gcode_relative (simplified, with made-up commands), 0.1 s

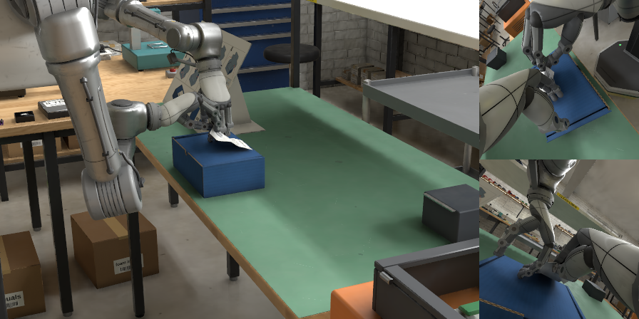R 475 129 923, 75 5 -66, 66 -6 75, 0, tips 18 46 133, 21 56 135, 7 58 133, -12 50 129. L 496 217 882, -1 25 -97, -5 97 25, 49, tips 13 -18 134, 25 -83 135, 7 -83 135, -12 -85 132. Base. Camera -109 -1514 1477, 35 87 -35, 93 -37 -2

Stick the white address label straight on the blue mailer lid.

T1 G91 G1 X0.0 Y-0.4 Z0.4
T1 M100 (middle) -0.4 1.0 1.1
T2 G91 G1 X0.0 Y0.0 Z0.0 A0.0 B0.0 C0.0 S49.3
